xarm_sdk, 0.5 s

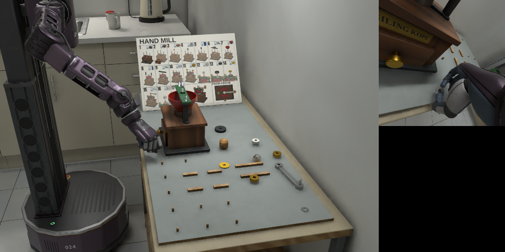R 395 -559 27, 0 0 -100, 81 -59 0, 7, tips 15 24 90, 15 52 92, 5 37 55, -8 34 50, -18 33 45. Base. Camera 395 -1588 656, 11 88 -46, 99 -13 0
arm.set_servo_cartesian([395.2, -558.9, 27.5, 180.0, 0.0, 54.0])
arm.set_gripper_position(77)
arm.move_thumb(14.8, 24.5, 90.5)
arm.move_index(15.3, 52.0, 91.5)
arm.move_middle(5.3, 36.8, 54.9)
arm.move_ring(-8.0, 34.0, 49.9)
arm.move_little(-17.9, 33.1, 44.8)
base.move(0.0, 0.0, 0.0)

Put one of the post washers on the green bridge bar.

arm.set_servo_cartesian([395.2, -558.6, 149.7, 180.4, -0.2, 53.9])
arm.set_gripper_position(0)
arm.move_thumb(15.1, 28.2, 88.7)
arm.move_index(15.7, 48.7, 90.2)
arm.move_middle(5.3, 37.8, 53.6)
arm.move_ring(-8.1, 34.5, 48.7)
arm.move_little(-17.9, 34.0, 43.7)
